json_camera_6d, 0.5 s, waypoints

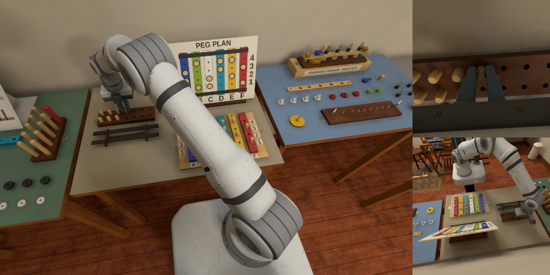R -348 -124 862, -1 56 83, 99 -13 10, 13. Base. Camera 675, 0 -55 -83
{"arm": {"position": [-0.348, -0.124, 0.862], "rotation": [-0.166, -0.821, 0.547, 0.986, -0.131, 0.102], "gripper": 0.013}, "base": [0.000, 0.000, 0.000]}

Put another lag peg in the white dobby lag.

{"arm": {"position": [-0.343, -0.136, 0.838], "rotation": [-0.166, -0.821, 0.546, 0.986, -0.131, 0.102], "gripper": 0.000}, "base": [0.000, 0.000, 0.000]}
